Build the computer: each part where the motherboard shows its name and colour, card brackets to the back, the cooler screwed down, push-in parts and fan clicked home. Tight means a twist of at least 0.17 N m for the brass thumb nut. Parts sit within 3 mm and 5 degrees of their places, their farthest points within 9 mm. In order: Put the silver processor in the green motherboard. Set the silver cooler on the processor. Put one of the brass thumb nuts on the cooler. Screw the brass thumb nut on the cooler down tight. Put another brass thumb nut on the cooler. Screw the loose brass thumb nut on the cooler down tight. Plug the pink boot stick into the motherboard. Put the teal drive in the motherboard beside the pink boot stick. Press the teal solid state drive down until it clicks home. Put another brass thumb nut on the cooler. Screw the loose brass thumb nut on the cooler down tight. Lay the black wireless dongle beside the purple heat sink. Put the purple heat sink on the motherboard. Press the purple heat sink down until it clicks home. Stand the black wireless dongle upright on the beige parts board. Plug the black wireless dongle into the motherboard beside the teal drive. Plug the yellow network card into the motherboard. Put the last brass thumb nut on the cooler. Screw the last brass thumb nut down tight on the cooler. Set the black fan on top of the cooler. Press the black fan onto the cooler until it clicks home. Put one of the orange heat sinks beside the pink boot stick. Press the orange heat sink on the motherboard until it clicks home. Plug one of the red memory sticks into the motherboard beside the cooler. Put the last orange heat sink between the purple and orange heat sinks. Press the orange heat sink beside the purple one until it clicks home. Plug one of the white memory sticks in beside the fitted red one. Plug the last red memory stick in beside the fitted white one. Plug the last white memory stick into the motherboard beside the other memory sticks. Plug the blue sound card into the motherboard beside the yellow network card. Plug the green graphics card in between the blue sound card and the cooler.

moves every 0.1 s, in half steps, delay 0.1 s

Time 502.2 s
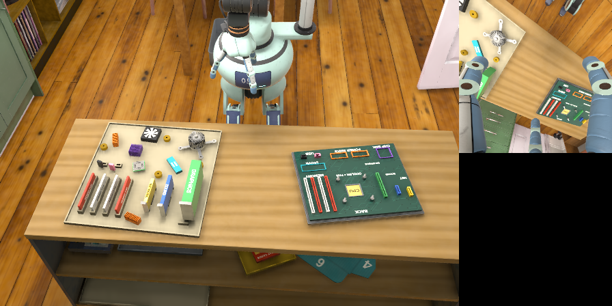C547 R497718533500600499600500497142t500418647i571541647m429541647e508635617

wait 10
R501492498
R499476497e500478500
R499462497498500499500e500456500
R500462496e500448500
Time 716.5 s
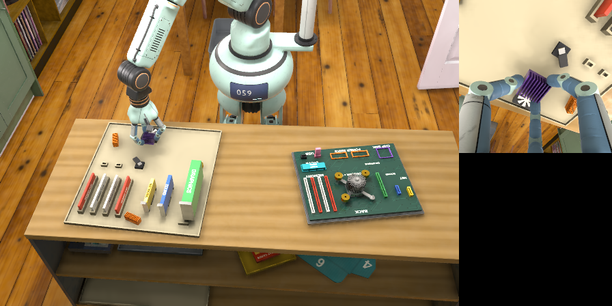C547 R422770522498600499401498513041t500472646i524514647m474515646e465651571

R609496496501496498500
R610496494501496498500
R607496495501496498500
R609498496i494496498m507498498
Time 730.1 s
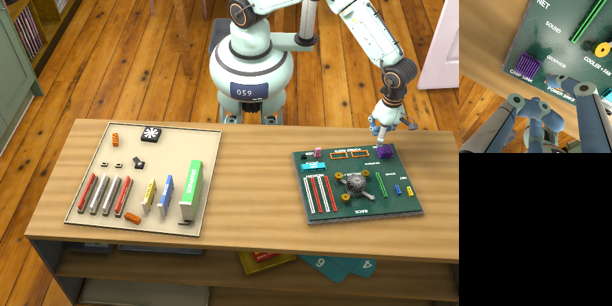C547 R608767511502600499400502493037t500527599i523513647m477513646e557661565

R390494500499512487500t500500501
R388500501499516487500
R388504501499516487500t500501502
R390504502499514487500t500501502
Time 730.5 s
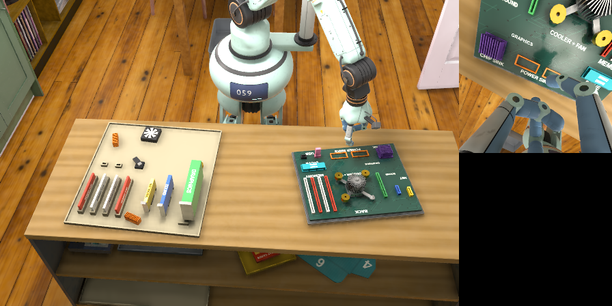C547 R584766511512599497401512503037t500528600i523513647m477513646e541649567

R386502500498516484500t500501502
R386502500498516484500
R390504502497516486500
R390504502497516486500
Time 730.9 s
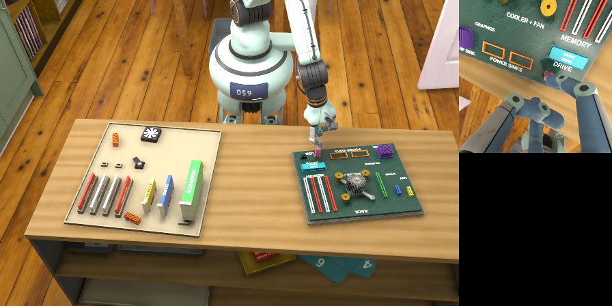C547 R560767511524597493404524514038t500529602i523513647m477513646e526642569

R390504502496514488500
R388504501496514488500
R388504501495514485500
R388504501495516485500
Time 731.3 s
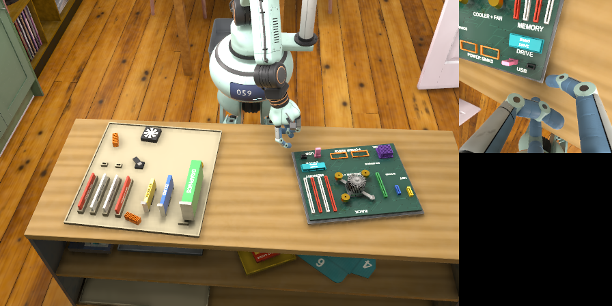C547 R536767511533594487409535524038t500529602i523513647m477513646e513639570

R390504502494516487500
R390506502494514487500
R390506502494514487500
R390504502492516488500
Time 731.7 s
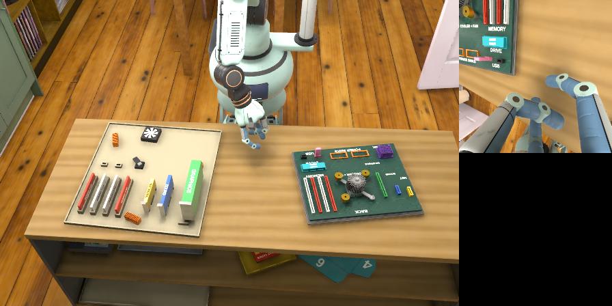C547 R511768511541589479417546532038t500529602i523513647m477513646e498639570

R392504500492516488500
R390506502492516488500
R390506500492514488500
R389504499492514488500
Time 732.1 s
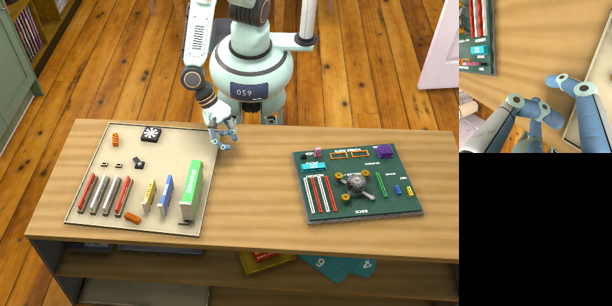C547 R487769512546583468426556538038t500529602i523513647m477513646e484642570

R388504501492516488500
R390506502492516488500
R392506500492516488500
R389504499490516487500
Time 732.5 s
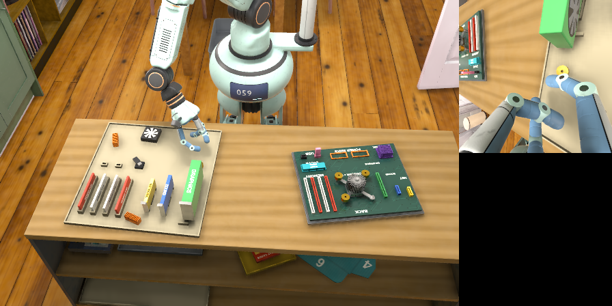C547 R463770512550576458437565542038t500529602i523513647m477513646e468649572

R390504500489516489500
R388506501489516489500
R388506501489516489500
R389506499489516489500
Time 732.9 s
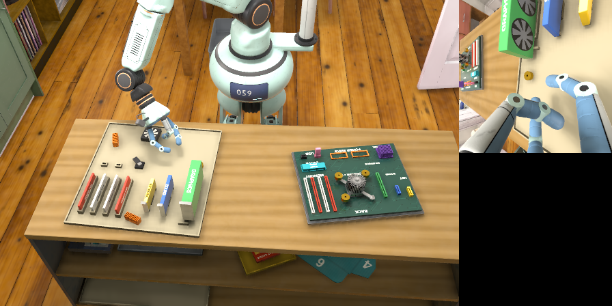C547 R438770512551568446448573543038t500529602i523513647m477513646e452658575

R392510500488516491500
R394514501488516491500
R411520501491512494500
R429526500493508497500
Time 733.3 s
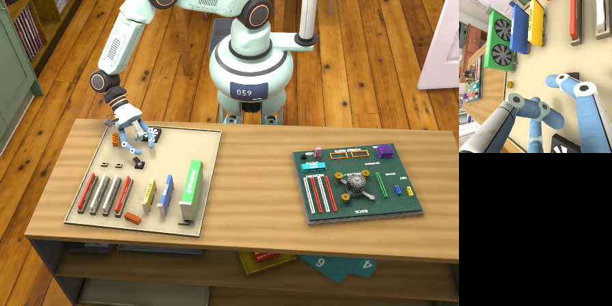C547 R415772512549559436458580542038t500529602i523513647m477513646e439670579

R458526498
R481522499
R496512500500502500500
R500504500
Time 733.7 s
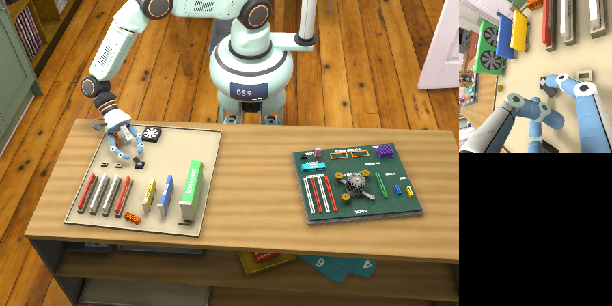C547 R407778512548557434460582541038t500529602i523513647m477513646e433680580

hold
hold
R500508500506498502500
R498518499510496502500
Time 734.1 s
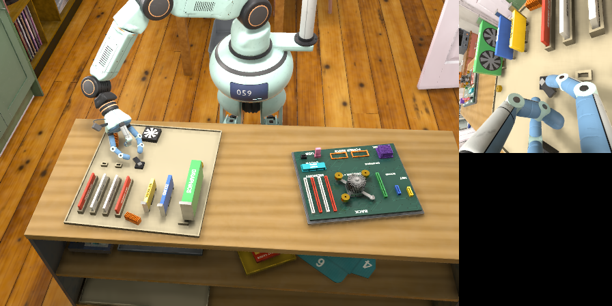C547 R407778512548558434460581542038t500529602i523513647m477513646e433680580

R500524500510496502500
R502526501508498501500
R500524500
R500518500
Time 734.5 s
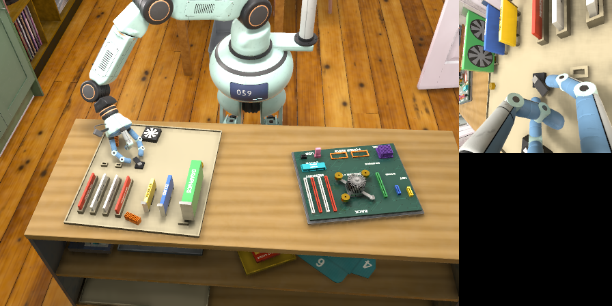C547 R407783512548562439458578546038t500529602i523513647m477513646e432683578

R500512500
hold
Ri502502500
Ri503503501
Ri501501501m506497501
Ri500500501m510494498
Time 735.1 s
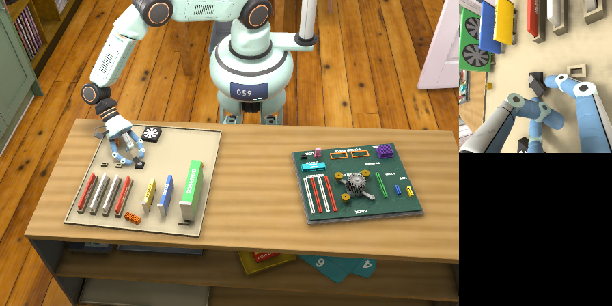C547 R407785512548562439458578546037t500529602i522512646m477513646e432684578

Ri494497501m510494497
Ri489494496m511493495
Rm510494496
Rm510495496
